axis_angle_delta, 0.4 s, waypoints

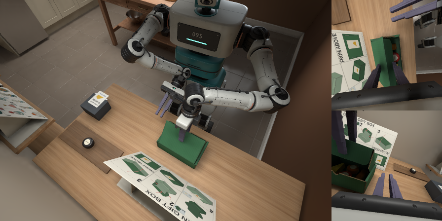R 453 -47 114, 94 -8 -33, -2 -98 19, 16. L 516 120 149, 14 -1 -99, -99 8 -14, 43. Base. Camera 824 215 850, -46 -28 -84, -47 88 -3

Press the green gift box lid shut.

right position: 2.9 -7.5 0.0; rotation: -0.94 0.10 0.34 35.1; gripper: 2.7
left position: -1.1 0.0 -1.5; rotation: -0.05 -1.00 0.03 10.0; gripper: 4.3
base: 0.0 0.0 0.0
